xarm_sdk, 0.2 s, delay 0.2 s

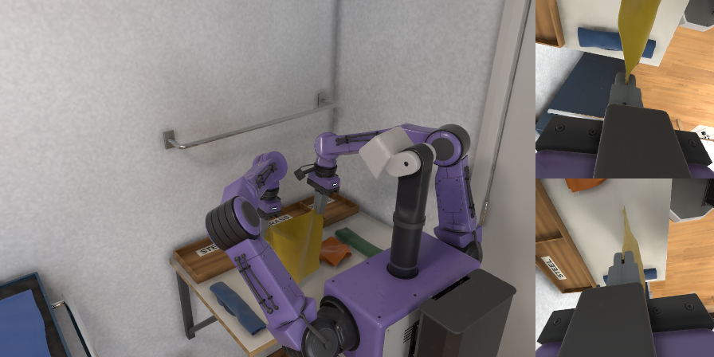R 467 -115 271, 5 9 -99, -100 -1 -5, 2. L 464 113 272, 5 17 -98, -100 0 -5, 2. Base. Camera -462 694 1001, 74 -49 -45, -57 -82 -3
right.set_servo_cartesian([466.7, -114.5, 271.0, -177.2, 5.2, -89.1])
right.set_gripper_position(18)
left.set_servo_cartesian([464.0, 112.6, 271.8, -176.9, 10.0, -89.2])
left.set_gripper_position(17)
base.move(0.0, 0.0, 0.0)

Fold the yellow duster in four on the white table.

right.set_gripper_position(0)
left.set_servo_cartesian([463.8, 112.5, 272.0, -176.9, 10.0, -89.2])
left.set_gripper_position(0)
